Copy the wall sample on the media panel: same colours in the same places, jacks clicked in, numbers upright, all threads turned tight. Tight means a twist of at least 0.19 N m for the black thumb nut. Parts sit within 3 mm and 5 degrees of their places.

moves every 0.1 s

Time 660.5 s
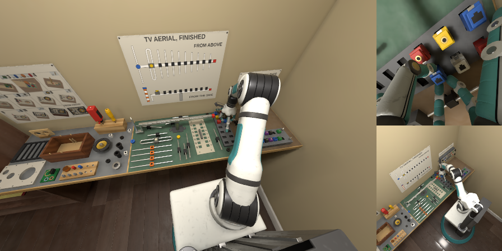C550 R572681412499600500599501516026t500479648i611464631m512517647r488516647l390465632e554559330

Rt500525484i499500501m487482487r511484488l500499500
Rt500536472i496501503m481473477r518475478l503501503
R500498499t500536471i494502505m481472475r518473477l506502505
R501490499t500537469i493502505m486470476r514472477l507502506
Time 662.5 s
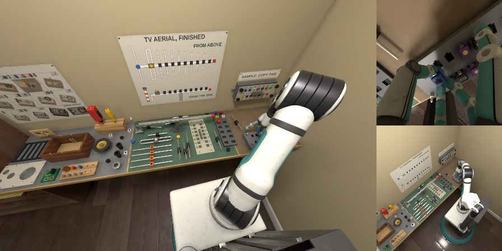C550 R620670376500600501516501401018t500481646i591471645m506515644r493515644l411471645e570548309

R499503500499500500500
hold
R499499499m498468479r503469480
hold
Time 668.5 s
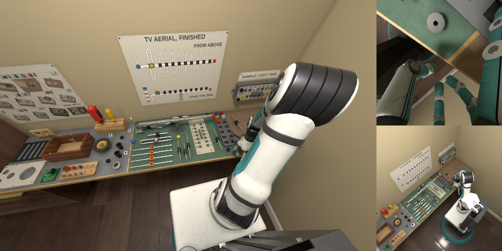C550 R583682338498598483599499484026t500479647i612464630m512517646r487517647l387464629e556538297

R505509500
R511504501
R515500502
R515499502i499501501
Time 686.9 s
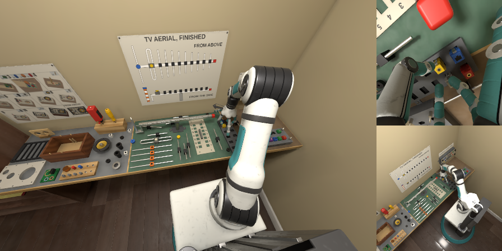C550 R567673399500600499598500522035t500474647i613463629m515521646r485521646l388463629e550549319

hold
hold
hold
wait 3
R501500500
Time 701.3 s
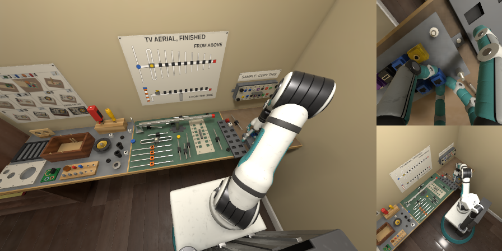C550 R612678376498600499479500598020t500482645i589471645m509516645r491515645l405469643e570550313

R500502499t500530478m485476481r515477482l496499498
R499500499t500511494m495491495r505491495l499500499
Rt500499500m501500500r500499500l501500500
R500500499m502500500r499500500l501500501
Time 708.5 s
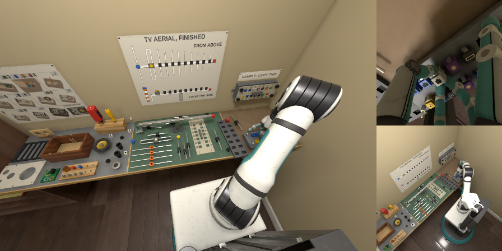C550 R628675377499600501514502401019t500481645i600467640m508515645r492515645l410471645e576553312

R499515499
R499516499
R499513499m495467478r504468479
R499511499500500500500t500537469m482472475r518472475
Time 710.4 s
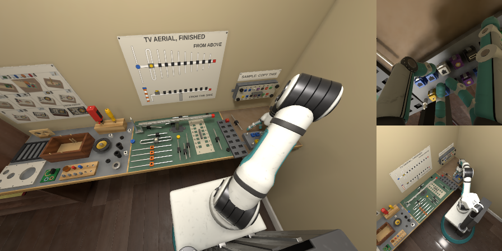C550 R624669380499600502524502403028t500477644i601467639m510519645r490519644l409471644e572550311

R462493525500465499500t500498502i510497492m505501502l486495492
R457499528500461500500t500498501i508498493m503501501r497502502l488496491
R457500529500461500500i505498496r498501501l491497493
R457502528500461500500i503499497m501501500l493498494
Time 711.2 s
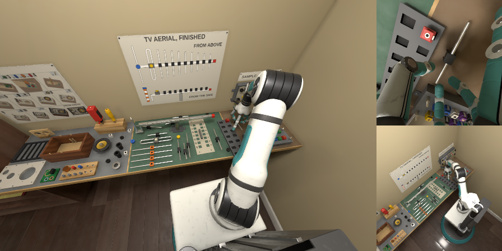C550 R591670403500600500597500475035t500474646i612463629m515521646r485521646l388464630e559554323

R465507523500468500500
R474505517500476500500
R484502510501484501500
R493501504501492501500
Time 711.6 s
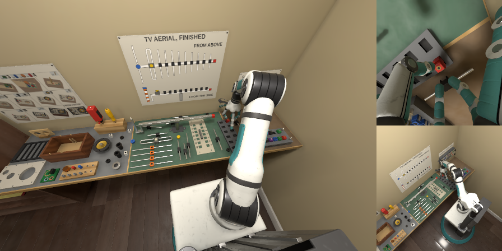C550 R578673412500600500598500520035t500474646i613463629m515521646r485521646l387463629e555557328

hold
R500499499
hold
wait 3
R501499499
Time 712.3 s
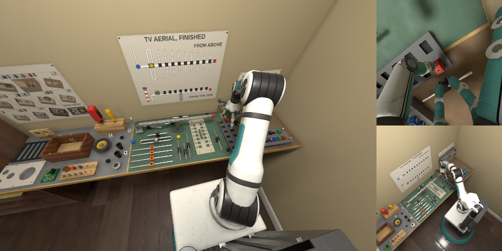C550 R577673413500600500598500522035t500474646i613463629m515521646r485521646l387463629e555557328

hold
hold
hold
R499507499
R499515498
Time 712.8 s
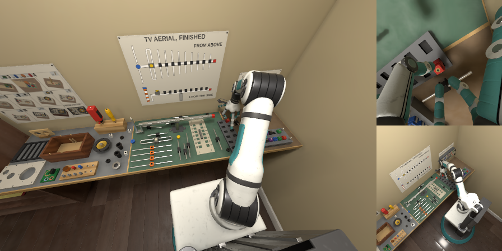C550 R577674413500600500598500522035t500474646i613463629m515521646r485521646l387463629e555558329

R499518498
R500515499t500501500m500499500r500499500
R500509499t500505500m498496500r502496500
Rt500508500m496493500r504493500
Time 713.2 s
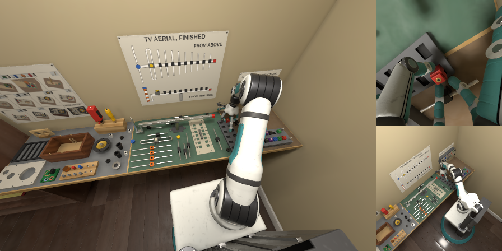C550 R577681412500600500598500522035t500475646i613463629m515521646r485521646l387463629e556560331

Rt500503500m497496500r503496500
Rt500510495i498501502m494492496r506492496l502501502
Rt500525483i495502505m486482486r513482486l505502504
Rt500536470i494502505m480473475r520473475l506502505
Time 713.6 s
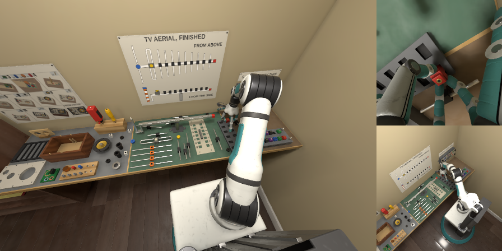C550 R577681412500600500598500522023t500481646i611464631m511516646r489516646l389464631e556560331

Rt500536469i494502505m481472475r519472474l506502505
R500497499t500536469i494502505m484472477r517471475l506502505
R500490499t500535470i494502505m488471478r512471478l506502505
R500481499t500535471i494502505r511471479l506502504
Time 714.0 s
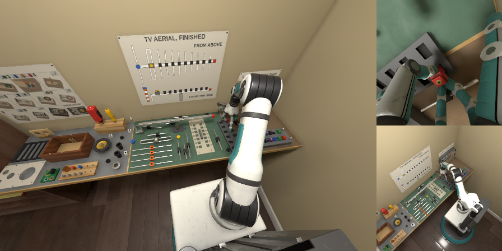C550 R577679412500600500598500522019t500482644i604466637m506516644r494516643l396466637e555560330

R503469498m489471478r510470479l506502504
R509462496500498500500m490470478r509470479l506502504
R525470489500487500500t500535470l507502504
R540484483499474500500
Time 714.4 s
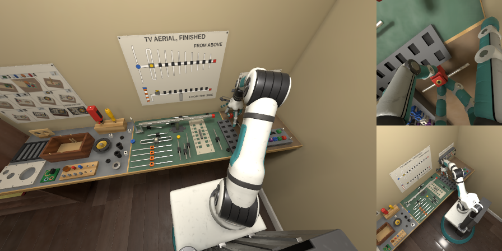C550 R582666410500600501596500530018t500482644i600468640m506516644r495516643l403469642e557554324

R548494480499470500500m492470479r507469479
R550497480500470500500l504501502
R551499479500471500500
R550499478500471499500m493470479r506469479l504501502
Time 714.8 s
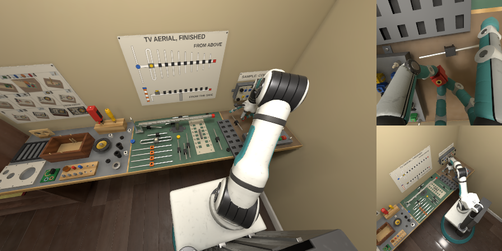C550 R600665403499600500577501564018t500482644i600468640m506516644r494516643l408470644e565554321

R550499479500470499500
R550499479500470500500m495469480r505469480
R550500479500471500500
R549499478500471499500m495469480r504469480
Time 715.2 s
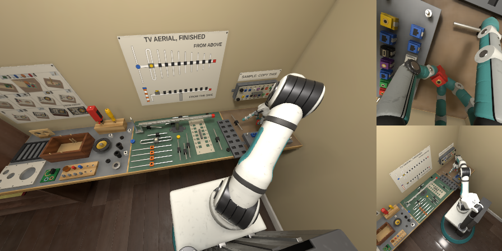C550 R622665394499600500542500591018t500482644i600468640m506516644r494516643l411471645e574556318

R549499478500471499500
R548500479500471500500m496469480r502468480
R543503482500474500500
R536506485500478499500m497469481r501468481
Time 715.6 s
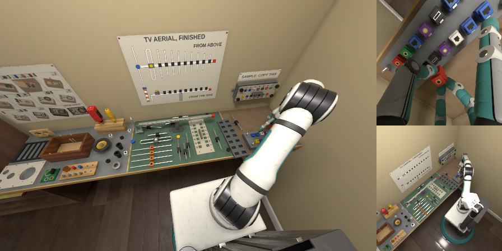C550 R646666384499600500496500600018t500481644i600468640m506515644r493515643l411471645e583561316

R521511490500487499500
R506513496m499469481r501469481
R499509499
hold
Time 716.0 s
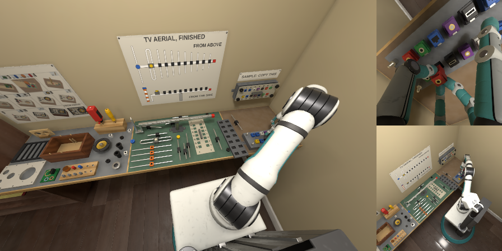C550 R651671382500600500484500599018t500481645i600468640m507515644r492514644l411471645e587564316

Rt500537469m500469482r501469481
hold
Rm501469482r500469481
hold
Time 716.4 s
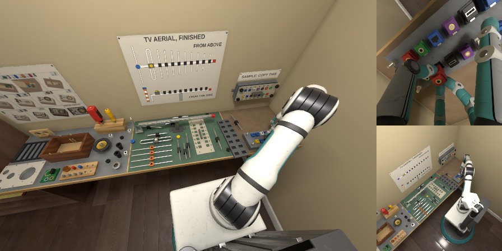C550 R651671382500600500484500599019t500481645i600468640m507515644r492514644l411471645e587564316

hold
R498498499t500537468m502469481r499469481
hold
hold
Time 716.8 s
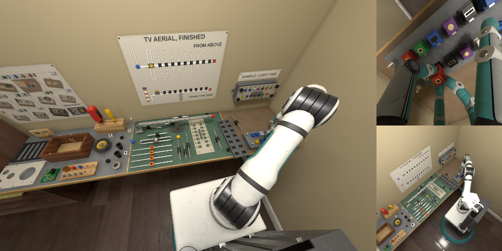C550 R651670382500600500484500599019t500480645i600468640m509514644r490513644l411471645e587564316

hold
R499504499500500498500
R499508499499500497500m501470482r500470482
R499508500
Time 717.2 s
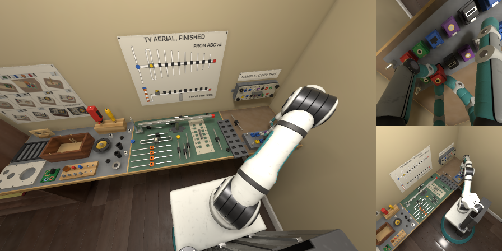C550 R651672382502600499484501599019t500480645i600468640m510513644r490513644l411471645e586564317

R500507500500500499500
R500509499
R499512498
R499515498
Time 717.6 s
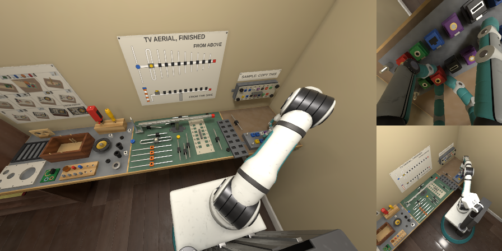C550 R651677383503600499484501599020t500480645i600468640m510513644r490513644l411471645e587566318

R499517498
R499513498
Rt500538470m481475477r519475477
hold
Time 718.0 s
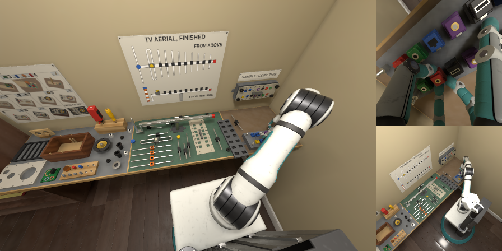C550 R652679383504600499484501599019t500480645i600468640m510513644r491514644l411471645e588567319

hold
R498506499
R498501500t500529480m487479484r512479484
R498500500t500511495m496492496r504492496
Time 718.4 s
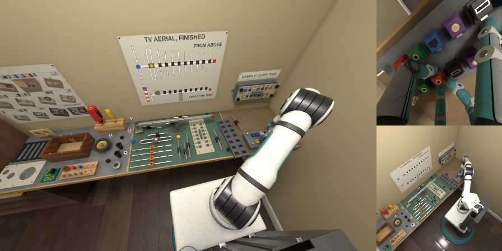C550 R651679383503600499484502599019t500481644i600468640m507515644r493515644l411471645e588567319

Rt500499500m501500500r499500500
R499499499
Rt500500499m501500500r499500500
R499499499t500500499m501500499r500500499
R499497499t500500499r499501499
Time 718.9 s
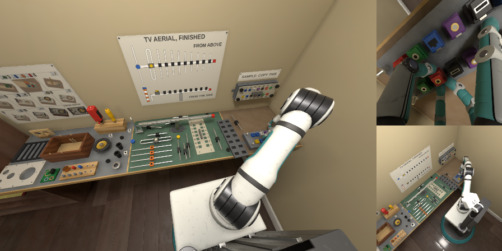C550 R651678382503600499484502599023t500478645i600468640m508516644r492516644l411471645e587566318

R499491499m501501499
R497485498m501500500
R487482497
R476484495501500501500t500500501i503499498m502502501r498502501l494498497
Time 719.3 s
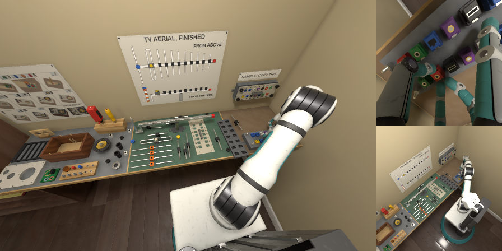C550 R650675382503600499484501599025t500478644i600468640m509517643r491517643l411471645e585563317

R469489494501500502500t500498501i506498495m503503502r496503502l487496492
R467495493t500497502i508497493m504503503r495503503l487496492
R476501494500499502500m504503502r496502502l487496491
R486504496t500498501i507498495r497501501l489497492
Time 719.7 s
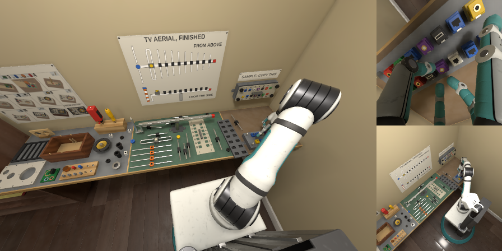C550 R637671380501600500484500599032t500475646i603467638m513520646r487520646l398467638e579556314

R494504498i505498496l491497493
Rl493498494
Ri505498495m501500500
hold
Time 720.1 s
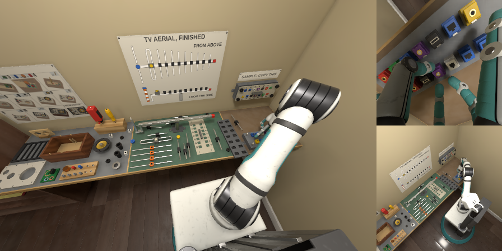C550 R635673380500600500484500599035t500474646i608465633m515521646r485520646l389464630e579556314

R500500499
R500504499i504499496
R499508499i504499496
R499510499i506498494
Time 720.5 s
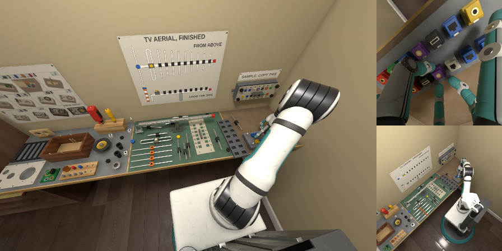C550 R635674380500600500484500599035t500474646i608465633m515521646r485520646l388463629e579557315

R499510499
Ri504499496
R500501499i504499496
Rt500501500i503499497m499499500
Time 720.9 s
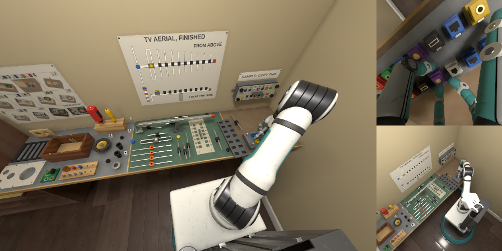C550 R635678380500600500484500599035t500474646i609465632m515521646r485520646l388463629e580558316

R499499498t500505500m497496500r502497500
Rt500508500m495494500r504494500
Rt500503500m497496500r503496500
Rt500510495i502499498m495492496r505493496l502501502
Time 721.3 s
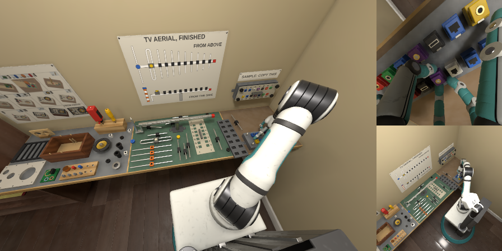C550 R635678380500600500484500599027t500479647i610464632m513517647r487518647l388463629e580558315

Rt500524484i499500500m487481486r513482487l504501504
Rt500535470i497501503m480472474r520473475l506502505
R500498499t500536469i495502504m480472473r519472475l506502505
Ri495502504m480471474l506502505
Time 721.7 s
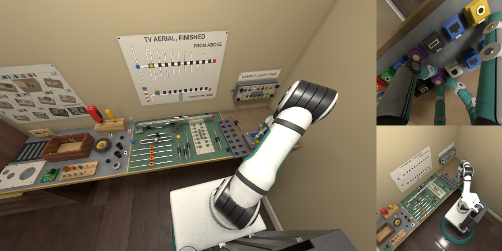C550 R635678379500600500484500599021t500482644i605466636m510517645r491516644l394465634e580558315

Rt500535471i495502503m482470475r516472477l506502505
Ri494502504m485470476l506502504
R500500499t500533473i494502504m487471478r515473478l506502504
R500503499t500529478i493502504m490474482r512476483l506502504
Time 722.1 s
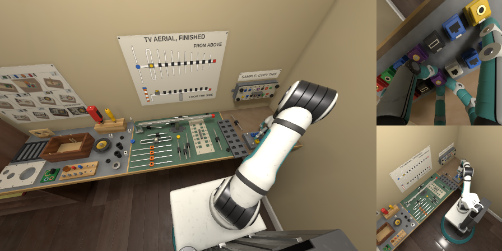C550 R635678380500600500484500599020t500482644i598468641m508516644r491516644l401468640e580558316

R499507499t500529479r511476484l507502504
R499510499t500532475i496501502m488472479r513473480l507502504
R499510499t500535470i496501502m486470476r514471477
Ri496501502m483472475r517472476l505502502
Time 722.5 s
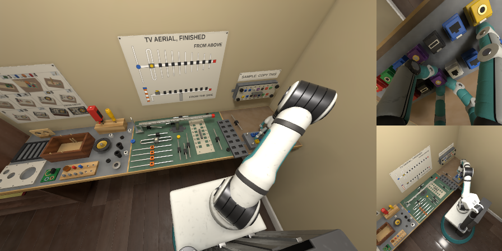C550 R636679380501600500484500599020t500482644i593470644m508516644r492516644l407470644e581559317

hold
Rt500535471i497501501m483472476l503501501
hold
R499504499
R499499499t500528480m487478484r513478484
R499498500t500510494m495492495r505492495
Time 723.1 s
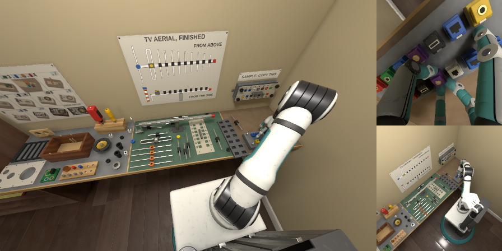C550 R635678380500600500484500599020t500482644i589471645m507516644r492516644l411471645e580558316

R499497500t500499500i501500500m501500500r500499500
Rr499500500
R500497499m501501500r499501500
Rt500501499
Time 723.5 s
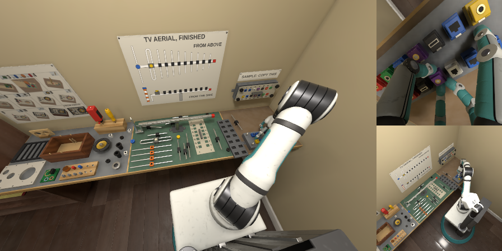C550 R635678380500600500484500599024t500479645i590471645m508518645r491518645l411471645e580558316

R499496499t500501499m501501500r499501500
R499490499m501500499r499501499
R497485497t500501498
R489483490
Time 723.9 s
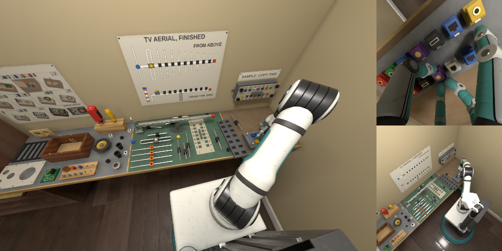C550 R635675380500600500484500599025t500479645i590471645m509518644r491518644l411471645e579556314

R478486481t500498500i509497495m503502501r498501501l490497495
R470491475t500496502i513496492m504502502r496502502l484495491
R466496473t500496503i516495489m505502502r496502502l486496492
R466499473t500497503i513496491m504502502r496502502l488496491
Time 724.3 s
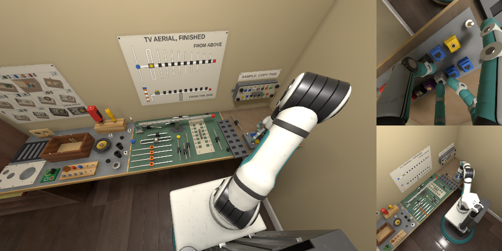C550 R624671370500600500484500599031t500476645i601467639m513520645r487520645l398467638e571547307

R470500475t500498501i510497492l490497492
R479503482i507498494
R488505490t500499500l495498496
R495504496l498499498
